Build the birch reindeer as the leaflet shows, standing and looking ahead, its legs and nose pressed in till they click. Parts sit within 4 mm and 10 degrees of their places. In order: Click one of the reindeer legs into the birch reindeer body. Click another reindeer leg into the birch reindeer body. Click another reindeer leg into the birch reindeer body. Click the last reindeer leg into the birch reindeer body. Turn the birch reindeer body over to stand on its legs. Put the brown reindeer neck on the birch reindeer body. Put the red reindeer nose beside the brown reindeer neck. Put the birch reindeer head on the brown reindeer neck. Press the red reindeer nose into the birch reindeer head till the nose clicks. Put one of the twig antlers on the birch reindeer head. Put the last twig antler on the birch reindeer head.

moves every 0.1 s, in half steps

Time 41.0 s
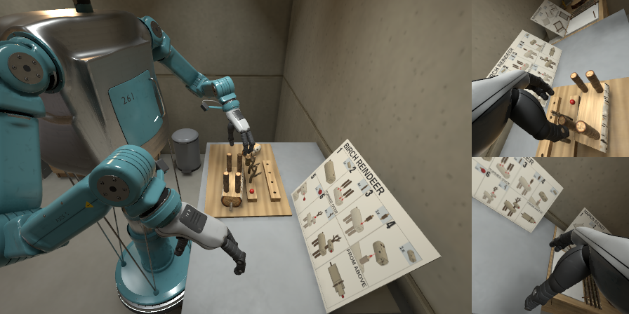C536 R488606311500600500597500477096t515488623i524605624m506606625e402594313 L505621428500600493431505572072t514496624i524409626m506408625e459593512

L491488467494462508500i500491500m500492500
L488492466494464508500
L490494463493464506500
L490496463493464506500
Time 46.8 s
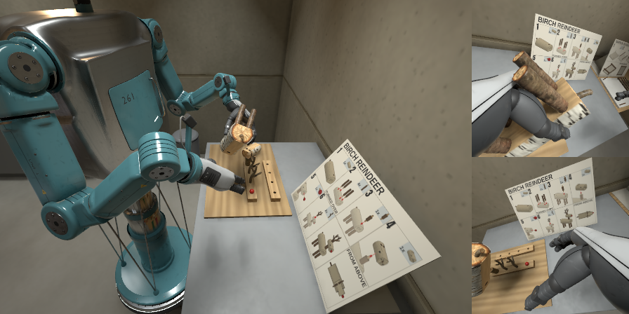C536 R492600368502556583586541470096t515488623i524605624m506606625e411607339 L504605422474547416409460506070t514494625i524409626m506409625e438608497

R504500574537514498500e468516534 L509472523468492513500
R504500572536514496500e464514527 L508470521466490512500
R504500574536512496500e463512523 L506470521466492514500
R505500576536512496500e464508519 L506470519466492512500
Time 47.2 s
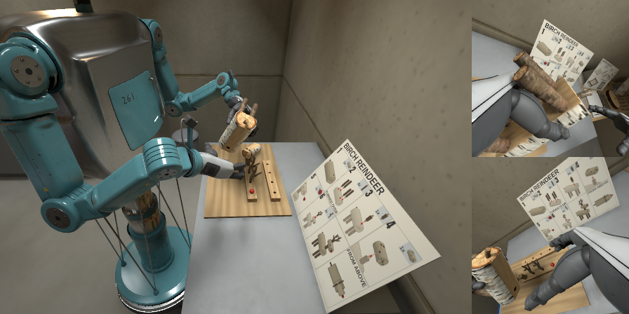C536 R494599384511533594584547473096t515488623i524605624m506606625e404610345 L505598427476522405413453511070t514494625i524409626m506408625e433609497

R507500575538512493500e464508521 L505470517466492512500
R507502575538512493500e467508522 L502472508468492511500e479504493
R509502576536512494500e473506522 L500474492471492508500e484502501
R514502584527510494500e491504519 L494482473479494506500e486502496
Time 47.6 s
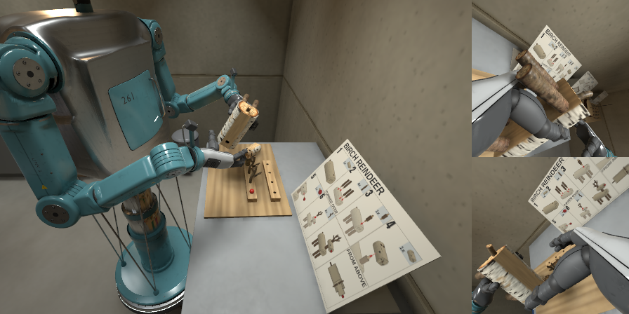C536 R496599401520507598584550479096t515488623i524605624m506606625e398611349 L506592428481498402415450518070t513494625i524409626m506408625e429610496

R518502593513506496500e519502515 L490492457488498503500e493502491
R521500588e535500513 L491496461e501502496
R518498572e535498513 L496498478t507459492i498522499m500523496
R511500547e524498510
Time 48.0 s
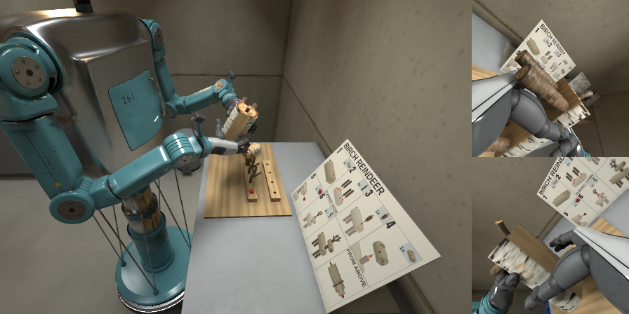C536 R500598418523500597584550480096t515488623i524605624m506606625e403611352 L505590421482492402416450520070t513494625i524409626m506408625e428610495

R504500522500500500500
R499500504
hold
hold
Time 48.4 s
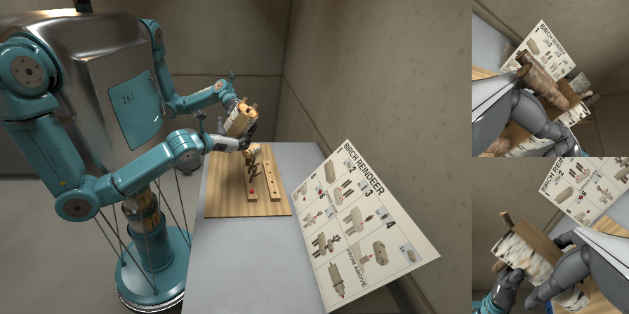C536 R500598421523500597584550480096t515488623i524605624m506606625e404611353 L505591421482492402416450520070t515494625i523409626m506409625e428610495

Rt500502501i500494501m500497500
Rt500508501i500489501m500492500
Rt500512501i500486500m500488500
Rt500513501i500488500m500488500
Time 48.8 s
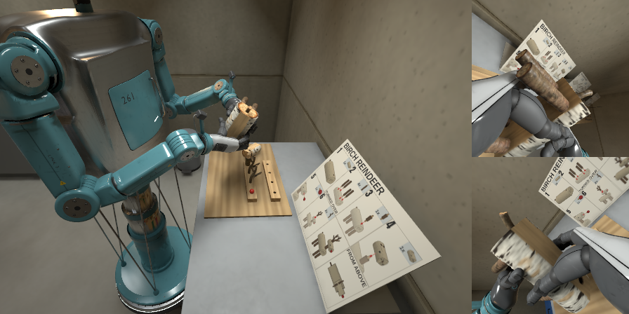C536 R500599421523500597584550480084t515495624i524593625m506596625e404611353 L505591421482492402416450520070t515494625i523409626m506409625e428610495

Ri500499500m500488500
Rt500501501i499495501m500498500
Rt500514502i499486501m500491500
Rt501534500i499479499m500484498
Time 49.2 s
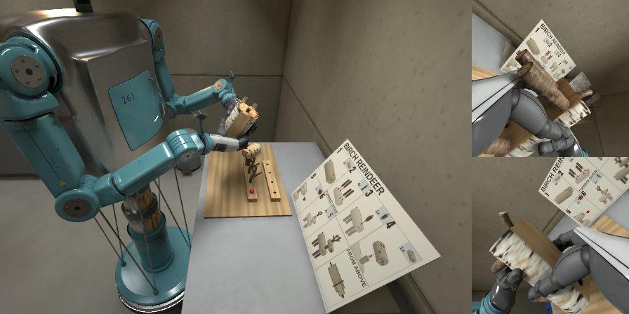C536 R500599421523500597584550480074t515501626i524590626m506591626e404611353 L505590421482492402416450520071t516495625i523409626m506409625e428610495

Rt502541498i499477499m500481497
Rt502540497i498476498m500480497
Rt502538496i498475498 Lt503458492
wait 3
L500500500t501478499i500511500m500511499
Lt501500500i500500501m500501500
Lt500501500i500499500m500499500
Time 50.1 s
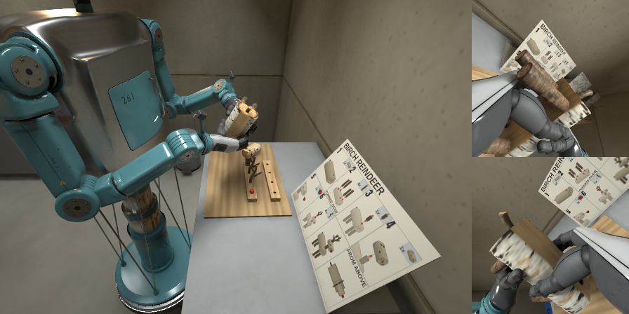C536 R500599421523500597584550480071t515504626i524590626m507590626e404611353 L505591421482492402416450519073t515496625i523408626m505408625e428610494

Lt500501500i500499500m500498500
Lt501501500i500498500m500498500
Lt501501500i500497500m500498500
Lt501509500i500492500m500493500
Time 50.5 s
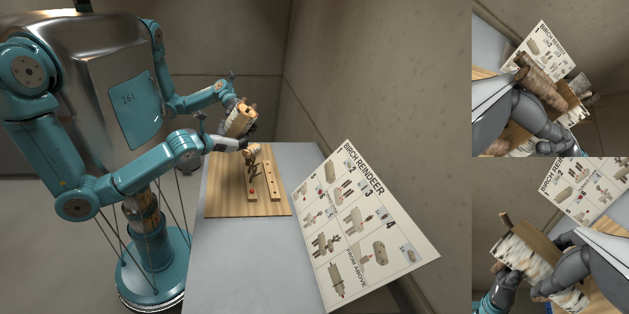C536 R500599421523500597584550480071t514504626i524590626m507590626e404611353 L505590421482492402416450520078t516499625i523405626m505406625e428610495

Lt500513499m501491500
Rt505538497 Li500494499
Lt499506498i501498499
R496498485e499498475 L502500516t500501500
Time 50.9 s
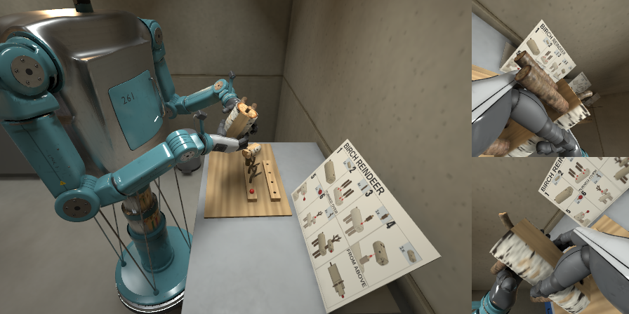C536 R500599421523500597584550480071t514504626i524590626m507590626e404611353 L505590421482492402416450520096t515511623i523397625m506397625e428610495

R490498457e491492446 L509500545
R486500437496498499500 L516502570502500499500t500498501
R486500437490492501500 L520500586504502499500
R489504453482486503500 L521504579512504497500
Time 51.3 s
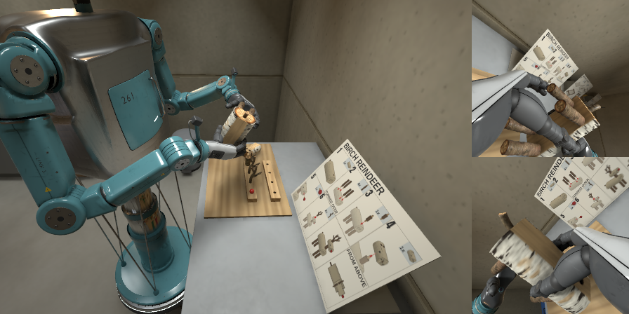C536 R498599410520504598585550480071t514504626i524590626m507590626e403609341 L508591434481494402416450519096t515510624i524397625m506397625e429608502

R494510473474482505500t506538496m499480496 L516508556524508495500
R496516487470478504500 L510514535533512493500
R496518493470478502500 L507518525535514490500
R497518497469478501500 L508520521535514490500
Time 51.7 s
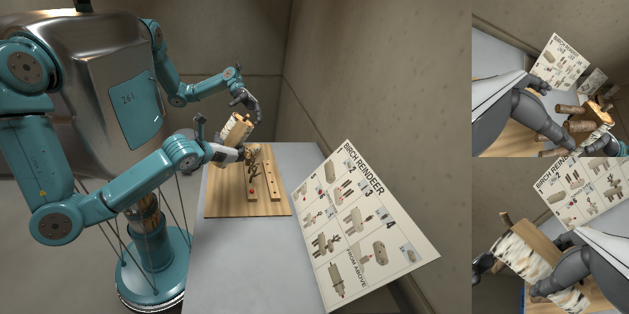C536 R496603406506524597586549483071t516504626i523590626m506590625e410604332 L510594443474515405414451516096t515510624i524397625m506397625e436603512

R498518499469478501500 L508522521534514488500
R498518499468478499500 L507524519535514486500
R496518499468478499500 L507524517534514486500
R496518499468478497500 L504524515534512486500
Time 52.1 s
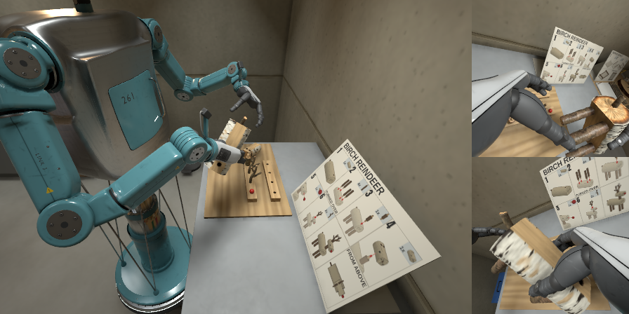C536 R495608406491545589588544486071t516504626i523590626m506590625e419600328 L511600447467540414412455513096t515510624i524397625m506397625e442598518

R496518501469478494500t502538496m500481497 L504526515534512486500
R496518501469478494500 L504526515533514484500
R497518503469478494500 L506526515532514482500
R497518503471478492500 L504526515532512482500
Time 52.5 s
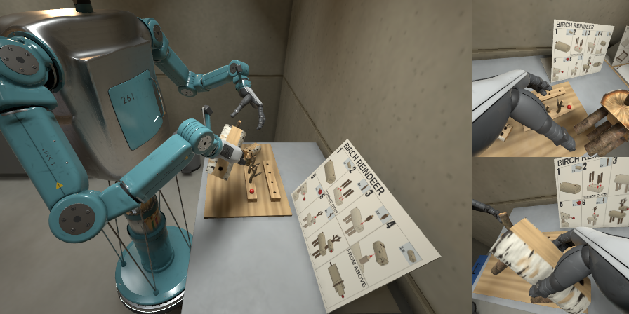C536 R493614406480565574592538491071t515504626i523590626m506590625e426596328 L513607451466563430408463511096t515510624i524397625m506397625e447594521

R497518503470478490500 L504526513532512482500
R495518504472478489500 L503526512530514481500
R495518504471478487500 L503528512529514479500
R495520504471478487500 L501528512529514479500
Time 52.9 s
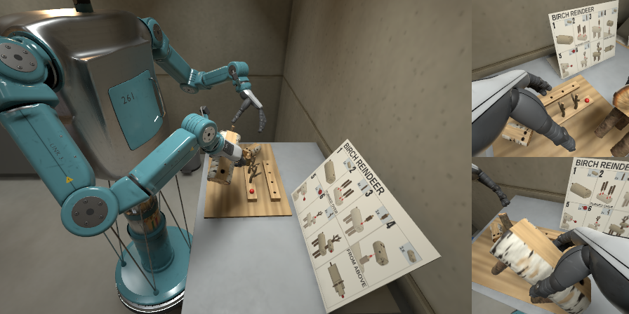C536 R492619406476580555596530499071t515503626i523590626m506590625e431593329 L514613455470581449405473513096t515510624i524397625m506397625e449591523

R493520506471480485500 L501528512529514479500
R493520506473480485500 L501528512529512477500
R493520504475478484500 L501530512529512477500
R495520504474478482500 L501530510527514478500
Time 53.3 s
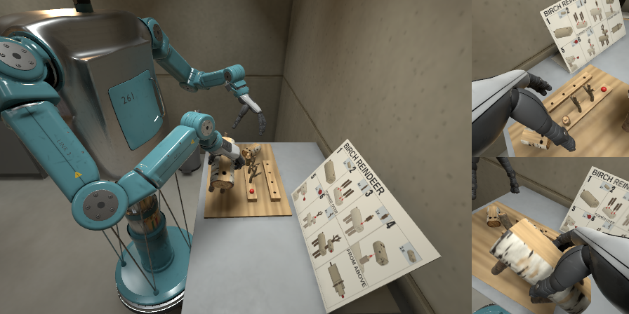C536 R491624406478592533598520509071t515503626i523589626m506590625e434592330 L514620458480594471403485518096t515510624i524397625m506397625e448590525

R493520506476478482500 L501530510526514476500
R493520506476478480500 L501532510526512474500
R493520504476478480500 L499530511524512474500
R493520504477478479500 L500526508521512479500
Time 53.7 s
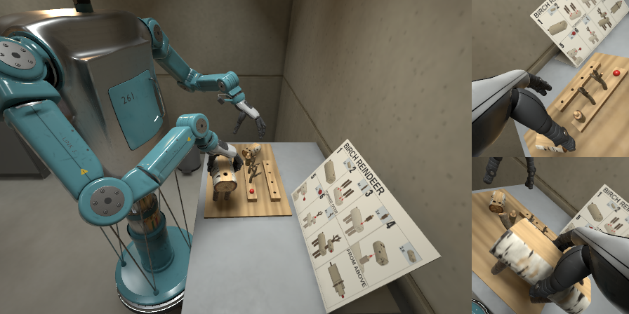C536 R490629406488598513597509522071t515503626i523589626m506589625e435592332 L515626461496599490403498525096t515510624i524397625m506397625e446591526

R493520506479480479500 L500522508518508482500
R495524504485484484500 L499516504511506488500
R496530501491490490500
R500528500496496495500e498502499
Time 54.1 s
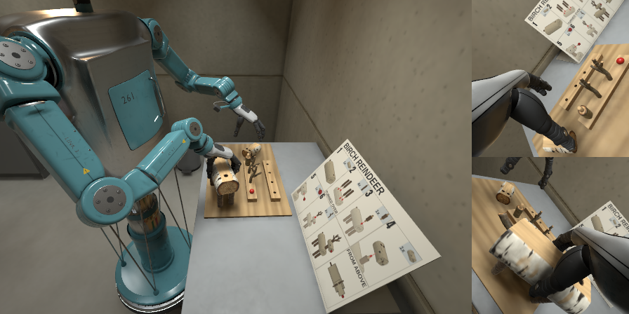C536 R490635406499600501594500533071t516503626i524589626m506589625e434593332 L515630462504600499405504530096t515510624i524397625m506397625e444591526

R500514500
R500500500500500500500t501539496
hold
R500496500
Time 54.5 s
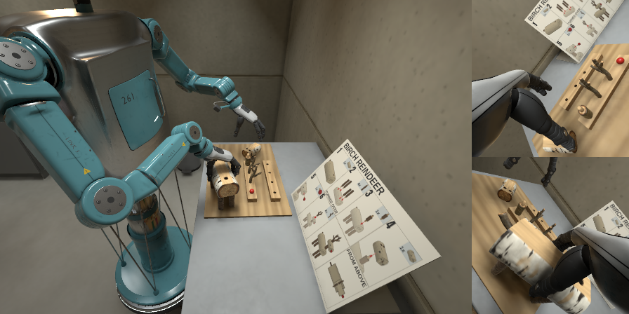C536 R490637407500600500594500533071t515503626i524589626m506589625e434593332 L515630462504600499405504530096t515510624i524397625m506397625e444591526

hold
hold
R500496500
R500494500
hold
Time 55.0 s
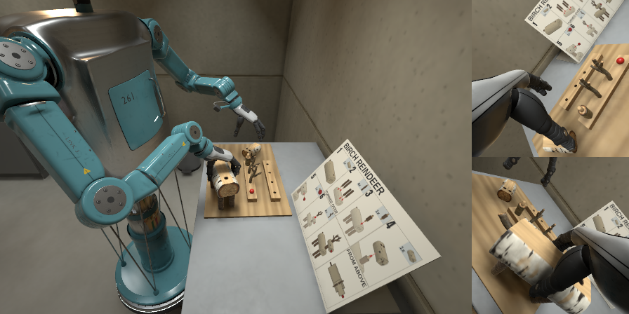C536 R490637406500600500594500533071t515503626i524589626m506589625e435593332 L515630462504600499405504530096t515510624i524397625m506397625e444591526

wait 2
R500500500
R500502500
R500506500
R500506500
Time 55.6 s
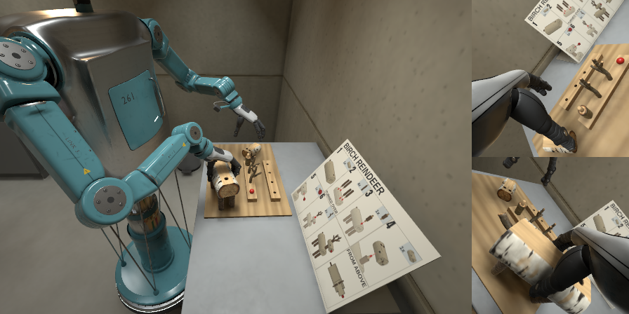C536 R490638406500600500594500533071t515503626i524589626m506589625e434593332 L515630462504600499405504530096t515510624i524397625m506397625e444591526

R498508501
R498508501
R500508500
R500506500
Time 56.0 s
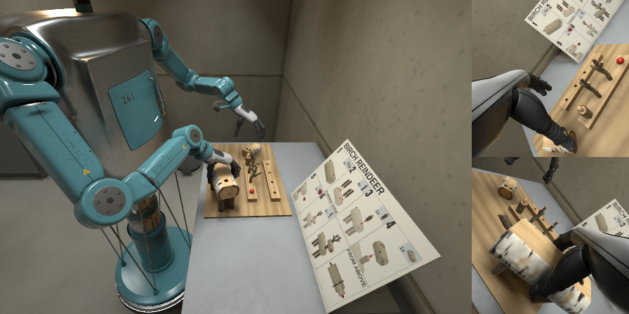C536 R490640406500600500594500533071t515503626i524589626m506589625e434594332 L515630462504600499405504530096t515510624i524397625m506397625e444591526

R500506500
R499510498
R499512498
R500500500
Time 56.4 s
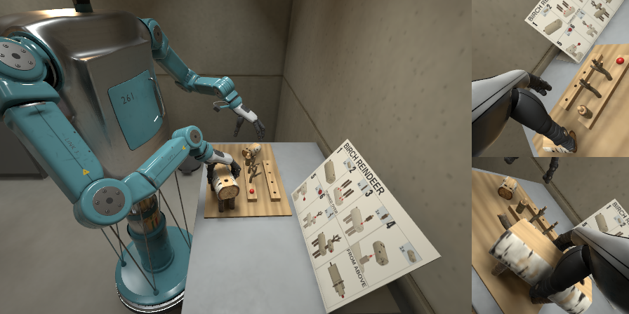C536 R490640406501600501594499533071t515503626i523589626m506589625e433594332 L515630462504600499405504530096t515510624i524397625m506397625e444591526

hold
hold
hold
hold
hold
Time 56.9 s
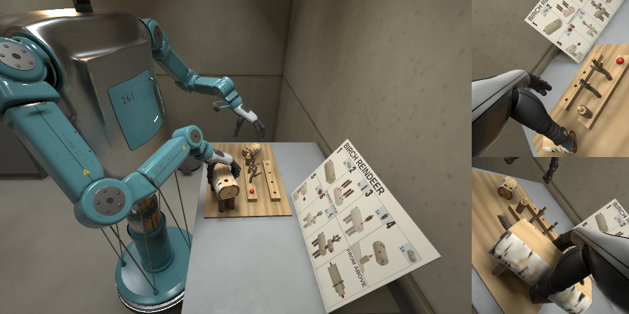C536 R490640407500600500594500533071t515503626i523589626m506589625e434594332 L515630462504600499405504530096t515510624i524397625m506397625e444591526

Rt500532498i499482499m500486498 L502512485t500497501i500504501m500502500
R499500498t500512501i500493500m500495500 L502526472t500492501i500510501m500508500
Rt500499500i500501500m500501500 L503540466t500488500i500513500m500512500
Rt500499500i500501500m500501500 L501544466t500490500i500511500m500512500
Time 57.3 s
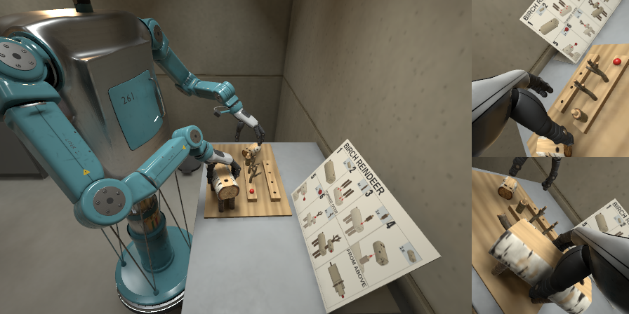C536 R490640406500600500594500533074t515501626i524590625m506590625e433594332 L516635458504600499405504530080t516501625i524407626m506405625e444595522

Rt500499500i500501500m500501500 L500542477t499492499i500510500m500512500
Rt500499500i500502500m500502500 L501534489t500490500i500512500m500512500
Rt500495499i500506500m500506500 L499522496t500489500i500511500m500512500
Rt500491498i500513499m500514500 Lt500489500i500505500m500505500
